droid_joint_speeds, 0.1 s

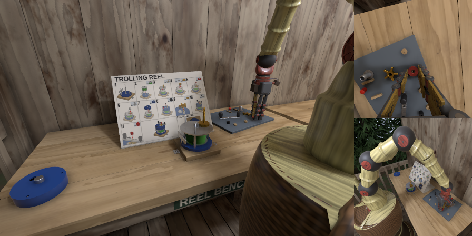R joints 44 29 27 92 1 32 -110, 449 -396 39, 0 0 -100, -91 42 0, 30. Torso joints 271. Camera 9 408 361, 77 -52 -38, -56 -83 -1

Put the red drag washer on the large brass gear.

[-0.02, -0.21, -0.05, 0.11, 0.00, 0.15, 0.02, 0.86, 0.000]
